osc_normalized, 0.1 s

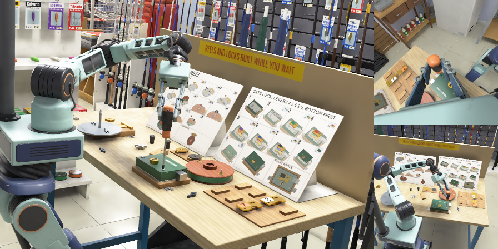R 304 -255 1089, -43 -61 -66, -81 58 0, 32. Base. Camera -475 -1557 1480, 53 81 -27, 85 -52 9

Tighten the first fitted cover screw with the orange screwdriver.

[0.000, 0.000, 0.000, 0.000, 0.000, 0.000, 1.00, 0.000, 0.000, 0.000]
